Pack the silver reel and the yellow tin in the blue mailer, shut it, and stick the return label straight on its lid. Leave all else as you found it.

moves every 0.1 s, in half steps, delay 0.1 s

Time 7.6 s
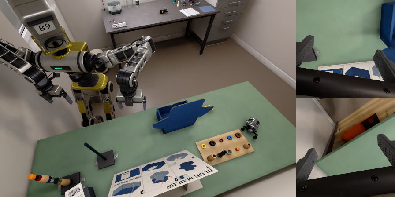C554 R367658362500600500600500491110e312564389 L474647341500600500600500491110e493604410

hold
B499500498
B497500491
B493500482
B490500474
B486500466
L499500498 B483501458
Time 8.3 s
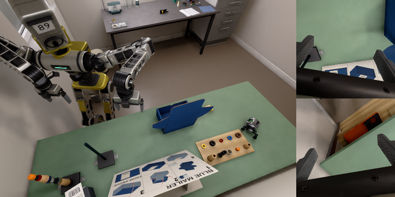C554 R364658365500600500599500486110e311564395 L469647339500600500599500487110e492604407

R498500501 B481501450
B479501444
L498500501 B476501438
B474502433
B472502428
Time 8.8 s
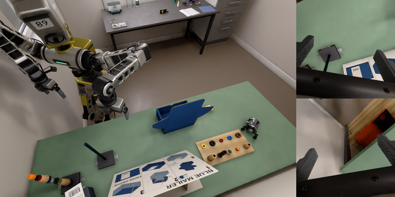C554 R353658378500600500594500467110e306564418 L451647332500600500595500467110e486603393

L499500498 B471502424
B470502422
B469502420
B469503419
B469503419
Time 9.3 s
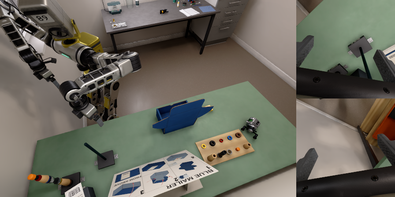C554 R342658401500600500581500441110e309564452 L422647328500600500581500441110e474603377

R500500500 B469502421
B470502423
B472502426
B473502430
B475501434
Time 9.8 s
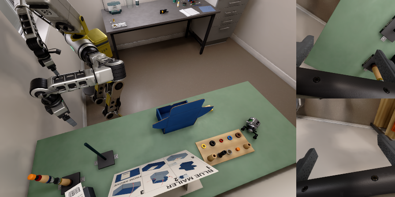C554 R338658427500600500560500420110e322564486 L392647333500600500560500420110e457603364

B477501440
L500500500 B479501446
L502500499 B482501453
R501500497 B485501460
B488500468
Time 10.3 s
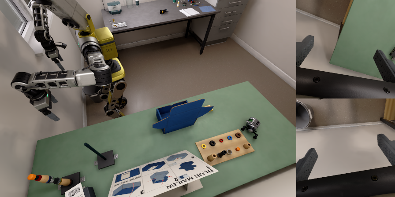C554 R340658446500600500540500408110e337564507 L373647343500600500541500409110e442603359

B491500477
B494500486
L501500497 B497500494
B497500499
B492500500
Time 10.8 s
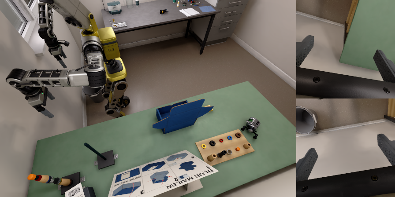C554 R342658452500600500533500406110e344564513 L367647347500600500533500406110e437603357

L503500501 B485500500
B479500500
B473500500
B467500500
B461500500
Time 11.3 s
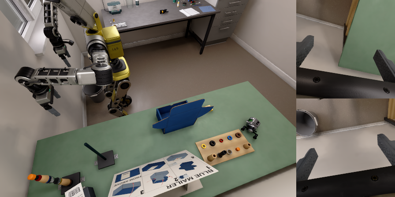C554 R350658455500600500533500406110e352564516 L375647350500600500533500406110e446604360

B456500500
B451500500
L500500500 B447500500
B443500501
B440500501
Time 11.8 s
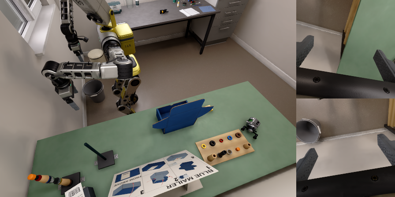C554 R374658463500600500533500406110e376564525 L399647358500600500533500406110e469604369

B436500500
B433500500
B431500500
B430500500
B429500500
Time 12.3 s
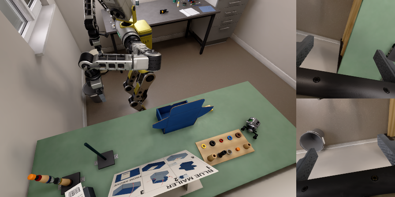C554 R408658475500600500533500406110e410564536 L433647370500600500533500406110e503604381

B428500501
B428500501
B429500500
B430500500
B432500500
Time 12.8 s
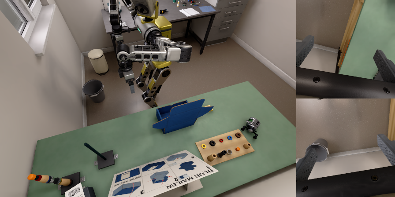C554 R445658488500600500533500406110e447564550 L471647383500600500534500406110e541604394

B434500501
B437500501
B440500500
B444500500
B448500500
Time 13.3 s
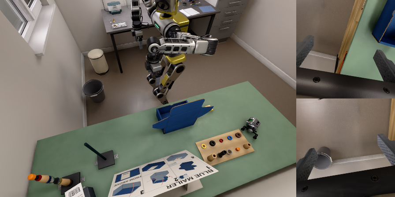C554 R479658500500600500534500406110e481564561 L505647395500600500534500406110e575604406

B453500500
B458500500
B463500501
B468500500
B474500500
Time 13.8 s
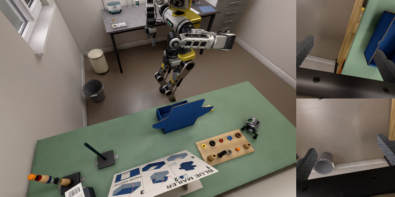C554 R503658509500600500534500406110e505564570 L529647404500600500534500406110e599604415

B481500500
B487500500
B493500500
B500500502
B507500509
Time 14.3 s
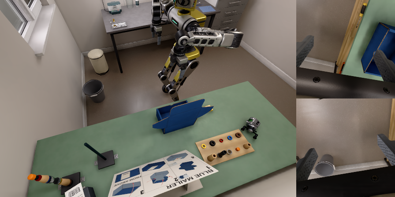C554 R512657512500600500534500406110e514564573 L538647407500600500534500406110e608604418

B513500518
R499500498 B520500528
L502500499 B527501536
B533501545
B538502552
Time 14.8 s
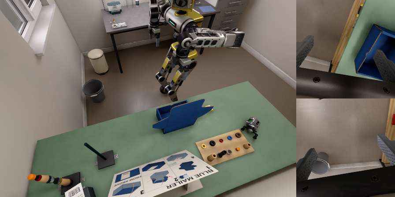C554 R507657504500600500541500409110e503564565 L541647401500600500541500409110e610604418

B543503559
R501500497 B548503565
L501502497 B552503570
B554503574
B556504577
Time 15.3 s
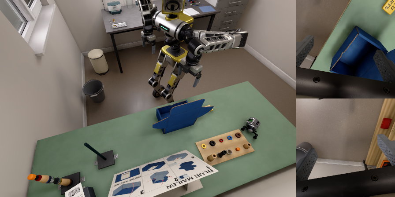C554 R495657477500600500561500421110e477564536 L552647386500600500561500421110e615604418

L502500499 B558505579
B559505580
B558504579
B556504577
B554504575
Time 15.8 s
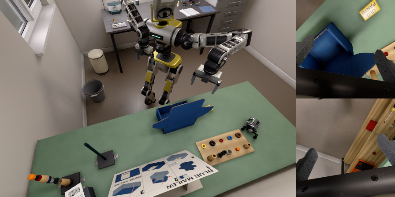C554 R489658440500600500582500443110e455564491 L571647370500600500582500443110e622604420

B552504571
B548503566
B544502560
B539502553
B534501546
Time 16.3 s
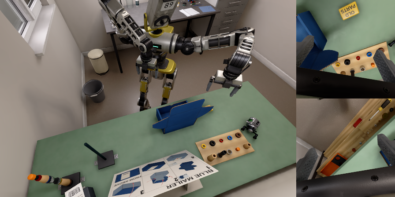C554 R493658408500600500594500467110e447564448 L591647362500600500594500467110e627604424

L500500500 B528501538
B521501529
R499500503 B514500520
L498500501 B507500510
hold
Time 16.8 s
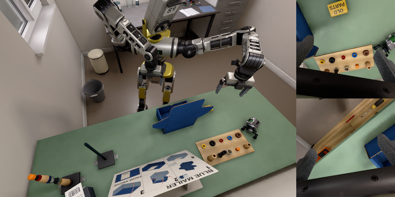C554 R499658393500600500598500479110e447564426 L602647360500600500598500480110e629604426

R498500501
hold
hold
hold
L490538514500490500496
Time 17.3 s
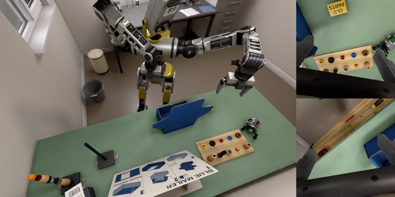C554 R499658393500600500598500480110e447564426 L602647360500600500598500480110e629604426

L482578526500478500492e513528518
L477592530500476500500e508514522
L478590532500476500496
L480590531500474500500
L481588529500474500500
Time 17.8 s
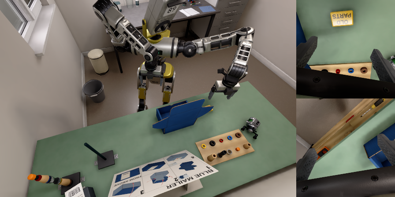C554 R499658392500600500598500480110e447564426 L597668367500600500600500500098e631607430

L485586523500476500500
L489586515500476500500
L493584509501476502500
L496574506501478502497
L499544503498486501497
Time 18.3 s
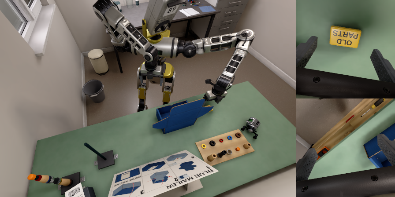C554 R499658392500600500598500480110e447564426 L594692372500600501597500523098e632610427

L498514501497496499497
hold
L500500500500500500500
L502500499
hold
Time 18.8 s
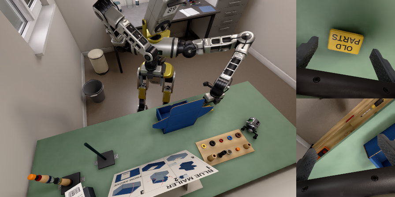C554 R499658392500600500598500480110e447564426 L593696372500600500596500527095e632612426

hold
L500524496
L502546493500498500500
L502544495
L501528497
L499514503
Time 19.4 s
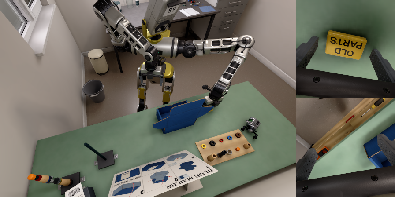C554 R499658392500600500598500480110e447564426 L594703371500600500596500528095e632617424

hold
hold
L500500500500500500460
L500500500500500500460
L500500500500500500460
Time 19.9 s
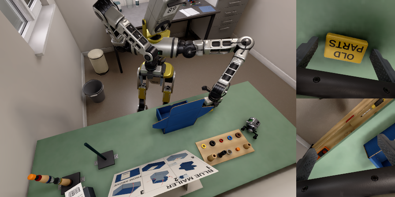C554 R499658392500600500598500480110e447564426 L594705371500600500596500528083e632618423

L500500500500500500490
L500496500500500500490
L499486498500500500490
L501470497
L500442500
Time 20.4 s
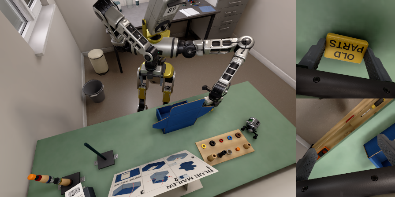C554 R499658392500600500598500480110e447564426 L594701371500600500596500528069e632616424

L496420501
L487412501
L480420499
L487452499
hold
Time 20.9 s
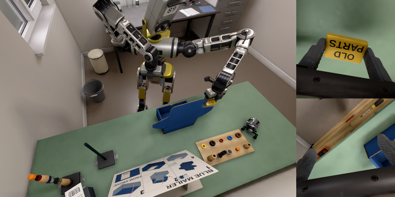C554 R499658392500600500598500480110e447564426 L591682371500600499596500528069e631609428

L499500498
hold
L496500501500504500500
L472494511500524500500
L448490520500544500500
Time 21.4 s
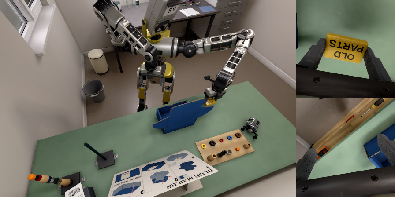C554 R499658392500600500598500480110e447564426 L590681371500600500597500525069e631610428

L436488524500554500500
L436488522500556500500
L439488514500554500500
L443490507502554499500e484652429
L447490495502554499500e466626421
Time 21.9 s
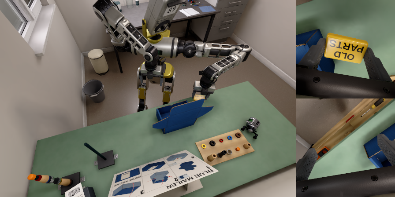C554 R499658393500600500598500480110e447564426 L573678376500600500597500474069e632627419

L448488486500556500500e458572424
L451488478500554500500e461532431
L456488468500554500500e463508437
L460490457500554500500e465494443
L464490450500554500500e468486448
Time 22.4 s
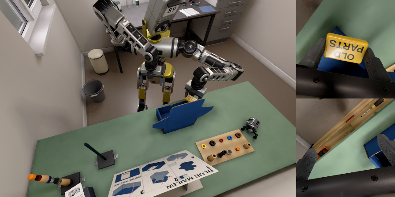C554 R499657392500600500598500480110e447564426 L560675370500600500570500429069e622645399

L465490447501554502500e470478454
L468494448499554503500e472474461
L474512459498542501500e482484475
L483534472498528501500e486494486
L491558486498514501500e501504502
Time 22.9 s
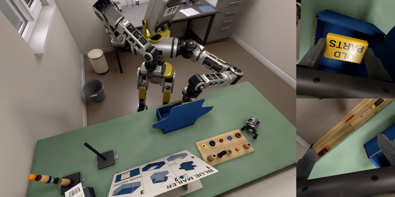C554 R499658392500600500598500480110e447564426 L551675358500600501531501405069e614641387

L496574495e506520511
L500580500e504524511
L501580502500500500500
L500566500
L500550500
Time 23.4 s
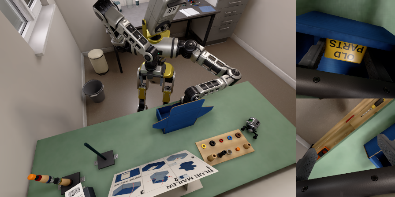C554 R499658392500600500598500480110e447564426 L550696356500600500528500404069e614645389

L500536500
L500528500500500500515
L500516500
hold
hold
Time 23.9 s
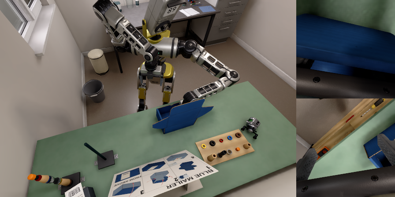C554 R499658392500600500598500480110e447564426 L550704356500600500528500404084e614649390

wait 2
L500496500
L500478500
L500452500
L500426500
L500408500
L500398500
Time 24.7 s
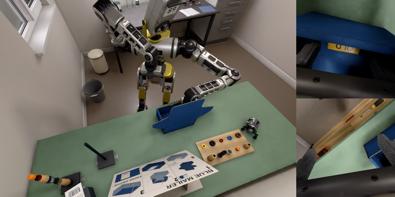C554 R499658392500600500598500480110e447564426 L550694356500600500528500404084e614645389

L500404500
L500442500
L500482500
hold
hold
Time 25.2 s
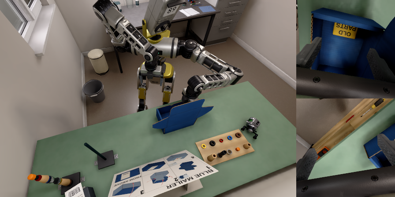C554 R499658392500600500598500480110e447564426 L550675356500600500528500404084e613640386

hold
L543502529500496500503
L587504555500492500504
L605504563500490500500
L602504555500490500500
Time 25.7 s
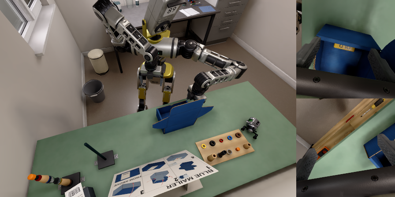C554 R499658393500600500598500480110e447564426 L563675364500600500531500405088e621638396

L600502543500490500500
L601502535502492499504
L602504521502492499500
L600504511500490500500
L600502499500490500500e503478565
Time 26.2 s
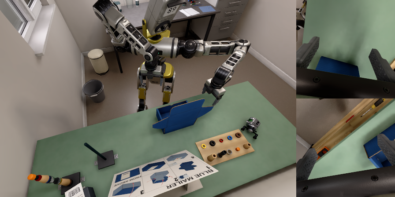C554 R499658393500600500598500480110e447564426 L591677373500600500540500408092e634624428

L600502488500490500500
L602504476499490498500
L601504466501490497500
L600502454500490500500
L600502441500492500500
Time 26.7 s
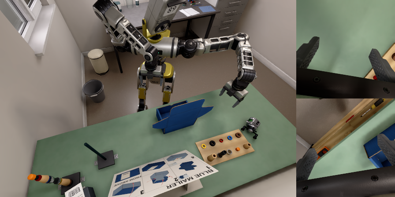C554 R499658393500600500598500480110e447564425 L618677368499600500548501412092e634621438

L599504435499492498500
L600504432499490498500
L600504430499490498500
L596506432499490498500
L581520442499490498500
